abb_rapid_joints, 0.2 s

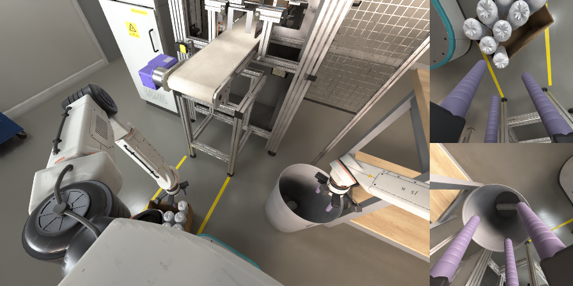R joints 92 46 58 103 49 83 -57, 570 -275 628, 6 -23 -97, -99 -11 -4, 78. L joints 85 56 22 111 -131 -34 -90, 299 374 427, -3 0 -100, 10 99 0, 74. Torso joints 615. Head 29 53. Camera 120 36 1365, 52 29 -80, 48 -88 0
T_ROB_R: MoveAbsJ [92.0,45.6,57.7,102.8,49.4,82.6,-56.7], vmax, fine, tool0;
T_ROB_R: g_MoveTo 77.9;
T_ROB_L: MoveAbsJ [84.7,56.3,21.7,111.2,-131.1,-34.4,-90.4], vmax, fine, tool0;
T_ROB_L: g_MoveTo 74.5;
Set_torso [615.5];
Set_head [28.7,53.3];

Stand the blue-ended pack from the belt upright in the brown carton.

Stop;
